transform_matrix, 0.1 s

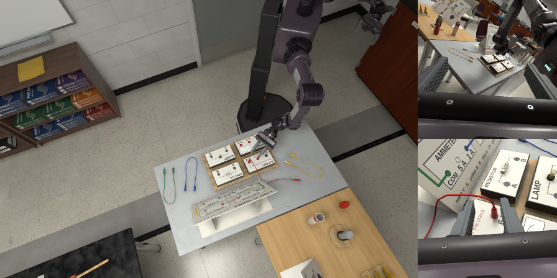R 7 -636 134, -37 -77 -51, -90 44 -1, 36. L 404 102 391, -21 -97 -7, -89 16 43, 110. Base. Camera 28 -1175 1437, -21 38 -90, 94 32 -8
right matrix: -0.231 -0.898 -0.375 0.007 -0.460 0.440 -0.771 -0.636 0.857 -0.005 -0.515 0.134; gripper: 0.036
left matrix: 0.407 -0.888 -0.215 0.404 -0.155 0.165 -0.974 0.102 0.900 0.430 -0.071 0.391; gripper: 0.110
base: 0.000 0.000 0.000

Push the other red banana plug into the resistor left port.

right matrix: -0.326 -0.851 -0.411 0.023 -0.521 0.525 -0.673 -0.635 0.789 -0.005 -0.615 0.176
left matrix: 0.406 -0.888 -0.214 0.403 -0.155 0.164 -0.974 0.102 0.900 0.429 -0.071 0.391
